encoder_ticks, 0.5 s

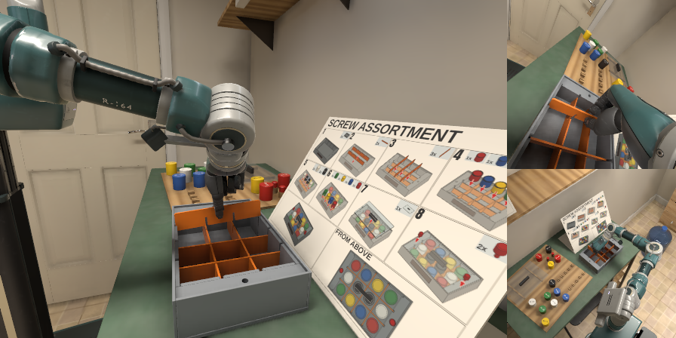R joints 58 88 -73 81 136 -73 -96, 417 -447 962, 6 9 -99, 25 96 11, 0, tips 15 39 124, 16 52 126, 7 45 63, -10 43 56, -22 42 51. Torso joints 738. Base. Camera 284 -881 1162, 42 88 -25, 91 -42 3
2713,3053,1217,2973,3595,1217,951,0,15,39,124,16,52,126,7,45,63,-10,43,56,-22,42,51,738,0,0,2048

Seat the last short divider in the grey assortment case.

2714,3039,1219,2954,3584,1201,968,0,16,48,121,18,43,122,7,45,63,-10,43,56,-22,42,51,738,0,0,2048
